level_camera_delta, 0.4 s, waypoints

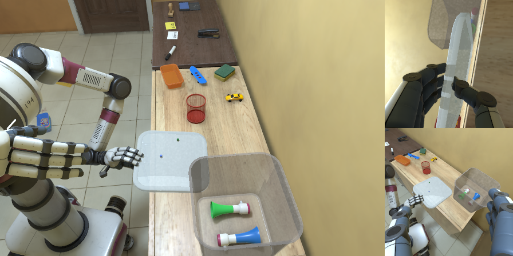R -256 388 313, 59 61 54, 76 -17 -63, 126, tips 0 -75 145, 23 74 147, 0 74 147, -23 74 147. L -220 866 615, 92 -28 -29, 27 96 -8, 0, tips 0 7 143, 23 -10 148, 0 -9 147, -23 -8 147. Camera 903, -1 74 67, 100 1 0

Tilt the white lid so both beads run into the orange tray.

L500494501500500495501t500474485i500521490m500517491r500518491
